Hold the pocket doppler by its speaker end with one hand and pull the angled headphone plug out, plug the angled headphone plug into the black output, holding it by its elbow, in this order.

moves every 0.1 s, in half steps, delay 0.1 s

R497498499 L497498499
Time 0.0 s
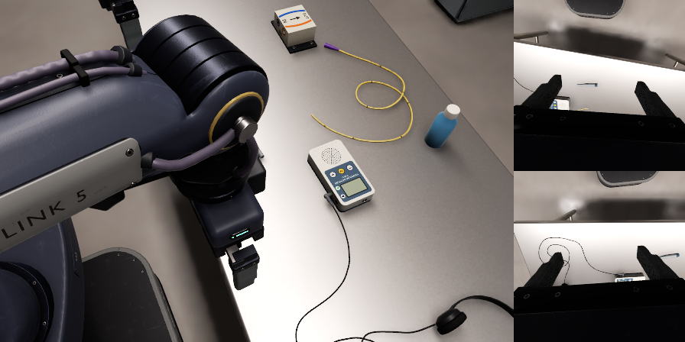C559 R490613294500600500455500589110e432539243 L456601361500600500455500589110e379537377

R500502504502502499500 L505504501500502500500
R504510511506506499493 L519512501499506498500
R511518519511508498500 L536520502499512498500
R516524528515512498492 L550528503501516497500
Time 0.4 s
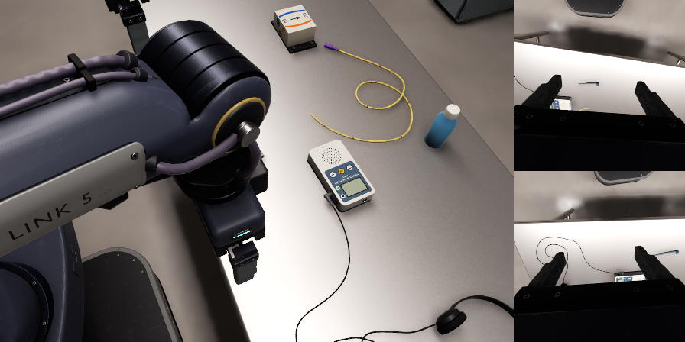C559 R491614296501600503458497591103e432539243 L459603361501600499458501591110e381537377

R519532537520516498500 L563536505500520496500
R522538543523520496493 L577546506497526495500
R526538545524522498500 L585550504497530495500
R526538545526524497493 L588552505498532492497
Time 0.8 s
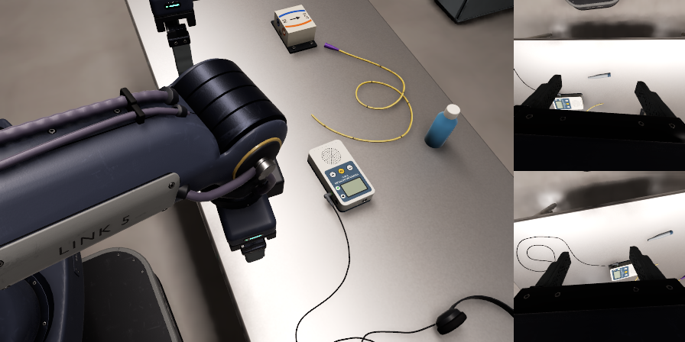C559 R496622304504598518470484594088e436540245 L475612362502600498475502597110e394539375

R524538542526524497500 L585554504498534492500
R523536540528522496492 L585554504498536492496
R523534540527522494500 L583552503498536492500
R522532538525522495493 L578552503498534492500
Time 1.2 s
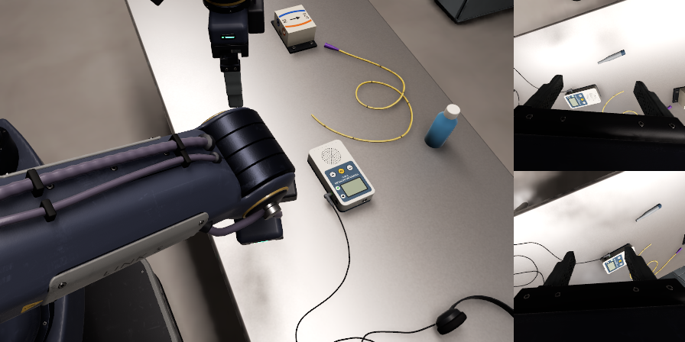C559 R502631313510593536486466593073e442541247 L494624363506600495501505600106e412547375

R521530536526522497500 L573552502498534492500
R520530535526522497493 L570550501499536491500
R519528533526522497500 L565548501499536491500
R518528531528524496492 L560546500498536492497
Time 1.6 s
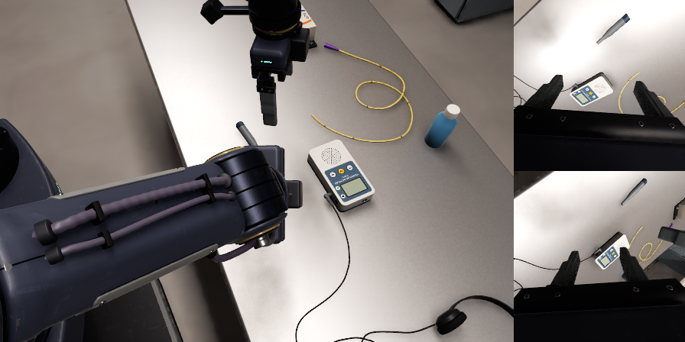C559 R507638321520584550500449586059e448543248 L510636363510599492528505596106e427559376

R519526528526522497500 L552544498499536494500
R518524527525522495493 L547542498499536494500
R517524525525522495500 L545542497498536492500
R515522522526522497493 L538540499498534492500
